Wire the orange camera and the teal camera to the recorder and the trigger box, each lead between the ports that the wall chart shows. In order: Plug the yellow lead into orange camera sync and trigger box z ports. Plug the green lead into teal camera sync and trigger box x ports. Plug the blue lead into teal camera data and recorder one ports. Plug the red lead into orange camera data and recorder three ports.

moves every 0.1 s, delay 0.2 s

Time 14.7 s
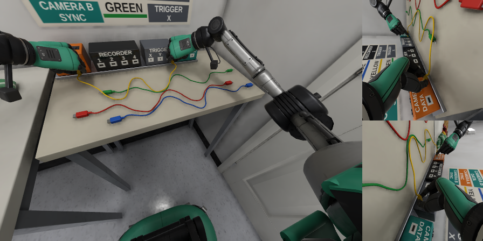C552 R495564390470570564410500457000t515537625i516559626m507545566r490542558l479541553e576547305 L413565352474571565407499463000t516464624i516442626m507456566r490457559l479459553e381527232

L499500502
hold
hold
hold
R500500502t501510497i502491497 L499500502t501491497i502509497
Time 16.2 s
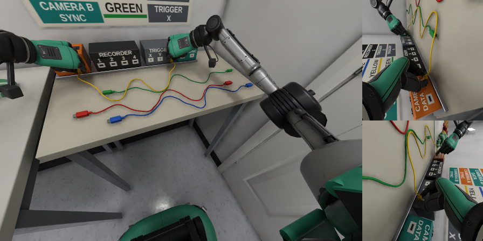C552 R493564393470570564410500457000t516538624i516559626m507545563r490543556l478542551e572547306 L412565355474571565407500463000t516463624i516442626m507455563r490457556l478459551e381528235

R499501504t502528487i503471486 L498501503t502473488i503529486
R498502505t502525489i499473487 L497501505t502472487i503530485
R497503507t503526488i498471485 L495501508
R497503510t505527487i503469485 L493502509t503472487
R496503512t505528487 L492503510500500500500t502473487
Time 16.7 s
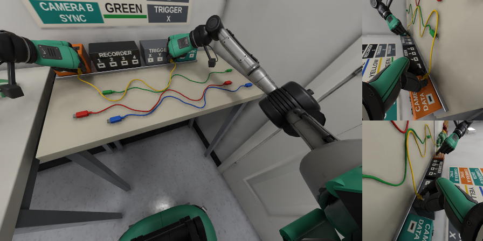C552 R493564393470570564410500457000t515539624i519559626m507545563r490543556l478542551e571547307 L411565355474571565407500463000t516462624i516442626m507455563r490457556l478459551e381528236

R497503512i505470485 L492503511
R497503510
L494503507t502474488i506532484
hold
hold
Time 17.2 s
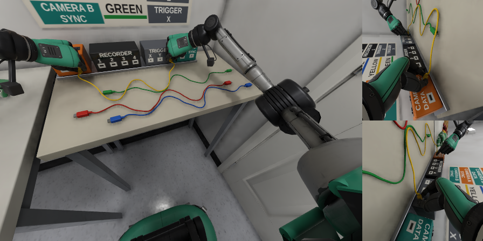C552 R492564396469570564410500457000t517539624i516559626m507545563r490543556l478542551e568546308 L410565357475571565407500464000t517461623i517441626m507455563r490457556l478459551e382529238

R500503505 L496503504
R501503501 L499502501
R501502499 L501502499
R502501498 L502501498e499495498
hold
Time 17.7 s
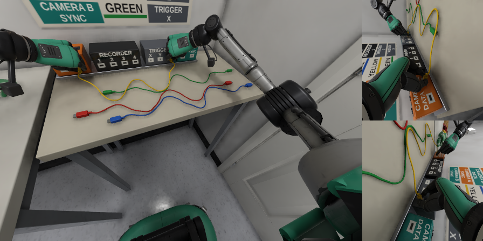C552 R493564394469570564410500457000t517539624i516559626m507545563r490543556l478542551e569546307 L411565356474571565407500464000t516462623i516442626m507455563r490457556l478459551e382529237

hold
Lt503476490i506528487l500499500
Lt503475488i506530485
Rt502521491i504476490 Lt503479491i505524489
Rt501507498i502491498 Lt501493498i502509498l500501500
R501500500t500499500i499500500 L500500500t500501500i500499500
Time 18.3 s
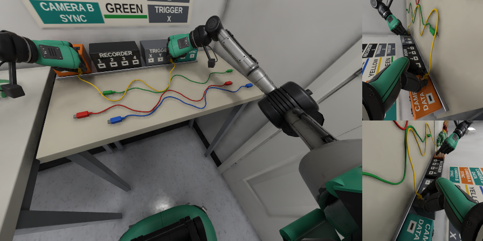C552 R493565394469570565410500457000t516539624i515559626m507545563r490543556l478542551e571547306 L411565356474571565407500463000t515462624i516442626m507455563r490457556l478458551e382528236

R500501500t500498500i498501499 Li500499500
Ri499501499 Lt500501500i499498500
R500500500t501498500i499501499 Lt501502500i500498500
R501498499t500494500i498504499m500500502r500499501l500499501 L501498499t500505500i499494499m500500502r500501501l501500501
R506489493500502500500t500490500i499508499m500501504r500500503 L505489493500498500500t500511500i499492499m500500504r500500503
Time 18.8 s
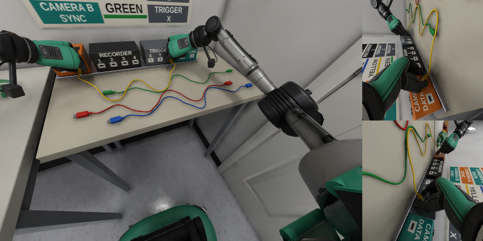C552 R493565394470570564410500457002t515537624i516562626m507545563r490543556l478542551e570547307 L411565356474571565407500463002t515464624i516440626m507455563r490457556l478459551e382528236

R513480487500505500500i499505500m500500505r500499504l501498505 L509481486500494500500t500508500i500494499m500500505r500501504l501502505
R518478487500511500500i500502500m500497505l501499504e530493492 L513478484500489500500m500503505r500503505l500501503
R521482489500516500500m500498505r500498506l501498504 L515481486500484500500m500502505r500502506l500501506
R523486493500518500500t499499501m499500505l501499503 L515485488500482500500m499500505
R526489495500518500500i500499500r500498503 L515488490500481500500r500500502
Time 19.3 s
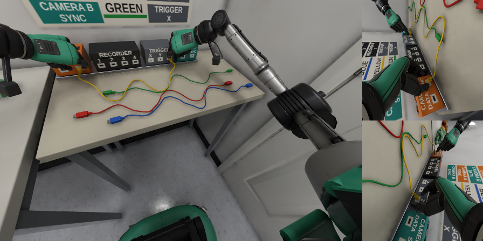C552 R498559390475570567406500465015t516527624i515569626m507544568r490542560l478539555e578545305 L414560351469571563410500456015t515474624i515432625m507456568r490459560l478460555e381524232

R529491497500518500500t500499500m500500502r500500502 L516490491500481500500i500501500m500500502r500500502e505489508
R532492499499518500500m500500502l500500501 L517491491500481500500m500500502l501500501e507489512
R534494501499519500500m500500501r500500501 L517493492500481500500m500500501
R535496502500519500500 L517497493500481500500
R536498503500518500500l500501501 L517497494500481500500
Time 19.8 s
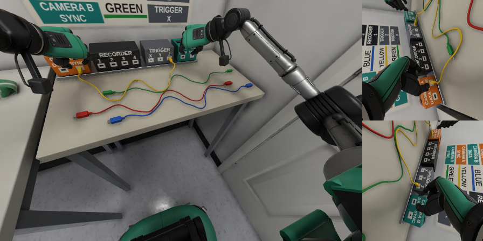C552 R513553388498570571400500497015t515526624i515568625m506543574r490541565l479538558e592542299 L421553345449571549430499429015t515475624i515432625m506457574r490460566l478461559e382517234

R537499504500518500500 L517498494500481501500
R537501505500519500500 L517500495500482501500
R537502505500519500500 L517502495500482500500
R537504506500519499500 L516504496500481500500e522493525
R535504507500518499500 L515505497500481501500
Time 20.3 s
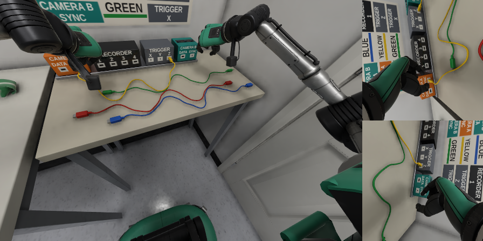C552 R533552390521571567405500530016t515525624i515568625m506543574r490540566l479539560e600540293 L430552341436571530457499409015t515475624i516432625m506457574r490460566l479461560e389515245

R534506507500518500500 L514505497500481501500
R532508507500518500500 L513508497500482500500
R530509507500519499500 L512508499500482500500
R527509507500519499500 L511509499500481501500
R523510506500519499500 L510510499500481501500
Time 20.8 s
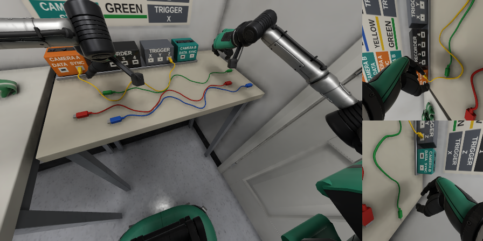C552 R552555393542571557420500560016t515525624i515568625m506543574r490540566l479539560e603539290 L437555339430571507490500400015t515475624i516432625m506457574r490460566l479461560e401514258

R520511505500518499500e494501506 L508511500500482500500
R515511505501518499500 L506511501500482500500e525505515
R512511504501518500500 L504512501500482500500
R506510503500515500500 L503510501500485501500
R503509502500511500500 L501508500500490501500
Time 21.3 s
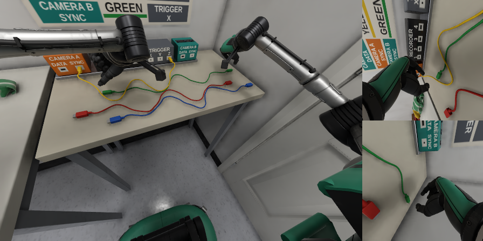C552 R564560395557571541441501581016t515525624i515568625m506543574r490540566l479539560e601540292 L441560338431571485521499402015t515475624i516432625m506457574r490460566l479461560e414517268

L500504500500495500500
R500501499500502499500 L500502499500498500500
hold
hold
R500506500t500502500i500498500 L499506501500503500500t500498500i500502500
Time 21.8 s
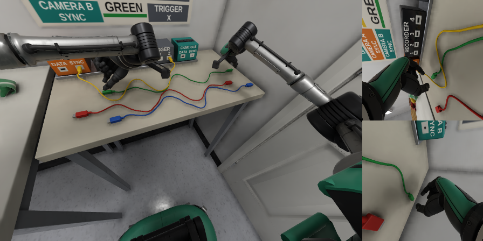C552 R567564396564571529459500591016t515525624i515568625m506543574r490540566l479539560e597542294 L442564337435570471540499408015t515475624i516432625m506457574r490460566l479461560e421519271

R500512501t500504499i501495499 L498512501500506500500t500497500i500503500
R500516501t500501500i500498500 L499517501500507500500t501489498i501511498m500500498r500500498l500500498
R500516500500499500500t500504499i500495499 L499517500500506500500t500499500i500502500m500499500r500501500l500501500
R501514500t501509498i501491497m500500497r500500497l500500498 L500515499i499498501m500500501r500500501l500500501
R501510500t500499500i500499500m500501500r499500500l501500500 L500510499t499505501i499495501r500500501l500500501
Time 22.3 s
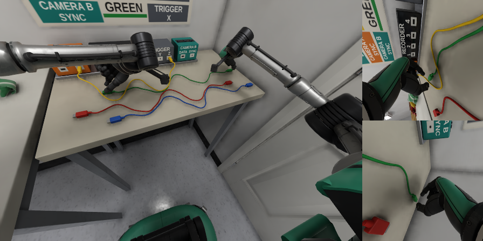C552 R567568397565570529459500591012t515528624i516565625m506543574r490540566l479539560e597544294 L442569338433570475534499406009t515470624i516436625m506457574r490460566l479461559e419521270

Rt499496501i499505501m500500501l500500501 L500505500
Rr500500502l500500501
R500503500t500497501i499506501 L500502500i500499500
Rt500499501i499505502 Li500498500
Rt501503500i500502501 Lt500498500i500502500
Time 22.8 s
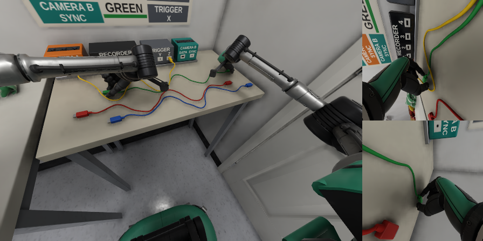C552 R567572397565570530458500591010t515529624i515563624m506544574r490540566l479539560e597545294 L442573338432570478531500405011t515472624i515435625m506457574r490460566l479461560e418523271

Rt500506500i500497501 Lt500496500i500504500
R500504501i501495500 L500503500
Rt501505500i501494500 Lt501496500i501505500
Rt500504500i501493500 Li501506500
Rt500504500i501493499 Lt500497501i501507500
Rt500504500i501491499 Lt500497500i501508499
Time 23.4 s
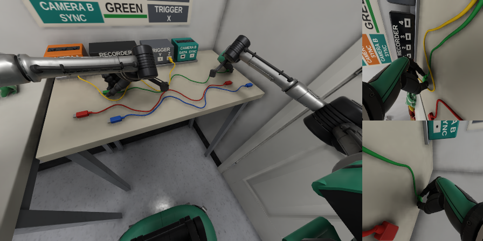C552 R567572397564570530458499591004t515534624i515562626m506543574r490540566l479539560e597545294 L442573338432570478531500405006t515468624i515436626m506457574r490460566l479461560e418523271

Rt500504500i501490499 Lt500496500i501510499
R501502499t500503499i501491498 L500503500t500495500i501510499
R500492499498496500500t501508497i502488495m500500498r500500498l500500498 L505497502499501499500i502511498
R499479499499492500500t502513495i503484493m500500497r500500497l501500497 L510490504499503499500t501497499
R496469498500487501500t502513495i502488495m500500497r500500497 L512477504500508500500t501490496i502512496m500500497r500500498l500500498e502485499
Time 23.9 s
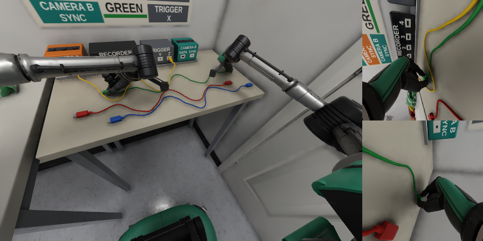C552 R567572397564570530458500591001t515535625i515558627m506543574r490540566l479539560e597545294 L442573338432570478531500405001t515464625i515440627m506457574r490460566l479461560e418523271

R493469495500483501500t501509497i501493498m500500497r500500497l501501497 L511469503500513500500t502488495r500500497l501500497e495480495
R489473494500480500500t501507498i501493498m500500497r500500497 L512468504500517499500t501492497i501507497m500500497r500500497e492481494
R487478495499480500500t501509497i501491497m500500497r500500497l500500498 L513474507500519499500m500500497r500500497l501499497
R485482496499480500500t501510497i502489497m500500497r500500497l500500498 L515478510500519500500m500500497r500500497
R483485496500480501500t501511496i502488496m500500497l500500498 L517481511500519500500t501492498m500500497r500500497l500500498
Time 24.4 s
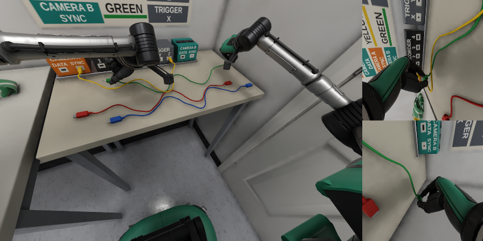C552 R562558396554570547434500575000t515536624i516558626m506544569r490540561l479540555e602540291 L448561341430571492510499401000t515465624i516442626m506457571r490460563l479461557e418517270

R481489495500481501500t501512496i502487495m500500497r500501497l500501498 L519485513500519500500m500500497r500499498l500500498
R480491495500481501500t502513496i502486495m500500497l500501498 L520489514500519500500l500499498
R479494496500480500500m500500497 L521492516500520499500t501491497i501510497m500499498r500499498
R479497497499480500500m500501498r499501499l500501499 L521495517500520499500t501489497i501511497m500499498l500499499e499498499
R478499498499480501500 L520498518500519500500t501488496i502512496m500500497r499499498l500499498
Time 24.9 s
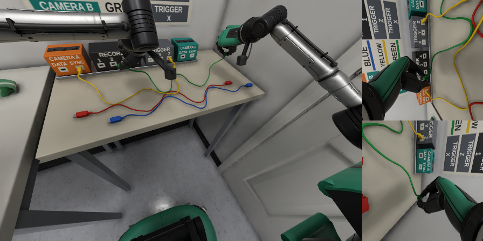C552 R552552394534570562412500548000t515536624i516558626m507544565r491541557l479541552e605538289 L458552349431570517476499403000t515465624i516442626m506456567r490459559l479459553e416513268

R477501498500480501500 L520501518500519500500t501487496i502514495m500500497
R477504499500481500500r500502499 L519504519500520499500t502486495i503515494r500499498
R477506501500481500500 L518506520500520499500m500499499
R478508502500480501500e488504510 L516509520500519499500t502487496r500499499
R480510503499480500500t502512496i502487496 L514511520500519499500i502515495
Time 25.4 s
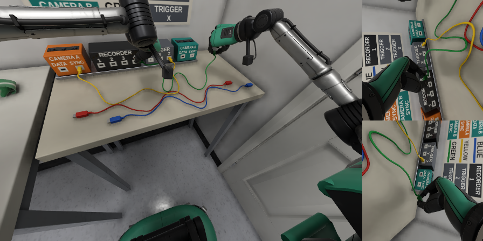C552 R539552393510571570401500514000t515536624i516558626m507545563r490543556l478542551e602539291 L469552359441571539444499417000t515464624i516442626m506455563r490458557l478458551e416514268

R482511505500480500500t502513496i502486495 L511513520500520499500
R482512507500480501500t502512496i502488496m500500499 L508514520500520500500
R485514509500481500500i502487495 L504516520500520499500e500512502
R487514511500481500500i502488496 L502517519500519499500e501512502
R489514511500485500500t501507498i501492498 L498517517501515499500e501511502
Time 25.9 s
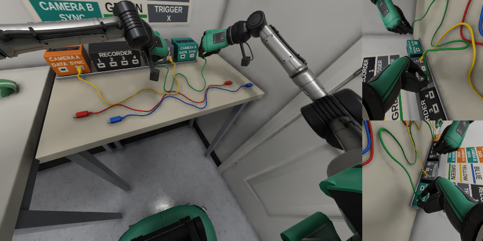C552 R528558396484571569402500478000t515536624i516558626m507545563r490543556l478542551e594542297 L476558371458571557419499442001t515464624i516442626m506455563r490457556l478458551e417520270

R492513511500490500500t501506498i501494498m500500502r500500501 L497515514501511500500
R496508507500495500500i501493498r500499502l500499501 L497509508
R499502502m500500503 Lt502489496i502512496
Rl501499502 L500499499500500499500t501493498i501508498
Li500507498m500501501r500500501l500500501
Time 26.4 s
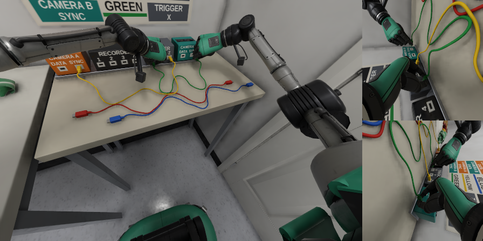C553 R524564400471571564409499459001t515536624i516558626m507545564r490542557l478541552e581543304 L476565378471571564409499459001t515464624i516443626m506455563r490457556l478458551e418524270

Lm500501502
Lr500501502l500501501
Lm500500502l501501501
L500500499
hold
L500500499
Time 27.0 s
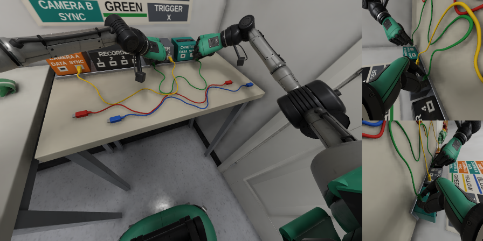C553 R524564400471571564409499459001t515536624i516558626m507545566r490542558l479540553e581543304 L476565378471571564409500459001t516464624i516442627m506456565r490458558l479459553e418524270

L500500499
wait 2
R499499503501497500500 L500499501501502501500
R498499505501495500500 L500498502501503501500
R497499505501496500500 L499499503
R497499504 L498500503
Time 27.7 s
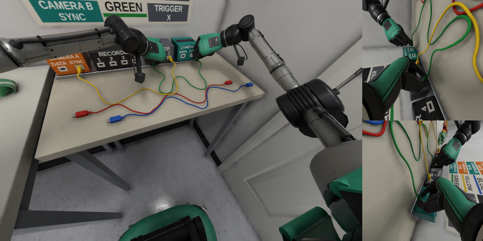C553 R524564401469571564410500457001t515536624i516558626m507545566r490542558l479540553e580543304 L476565378472570565408500461001t516464624i516442627m506456566r490458558l479459553e418524270

R498500503 L498499504
R498500503 L499499504
R499499502
hold
L499499500
